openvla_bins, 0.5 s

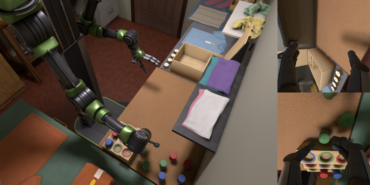R 25 292 1029, 0 59 81, -41 74 -54, 43, tips 0 -30 145, 12 29 147, -12 29 147. L 82 -165 1245, 72 66 18, -46 27 84, 126, tips 0 75 145, 12 -75 147, -12 -74 147. Base. Camera 1909, -1 -59 -81

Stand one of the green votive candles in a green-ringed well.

128 131 131 128 128 128 87 128 128 128 128 128 128 128 128 128 128 128 128 128 128 128 255 128 128 128 128 128 128 128 128 128 128 128 128
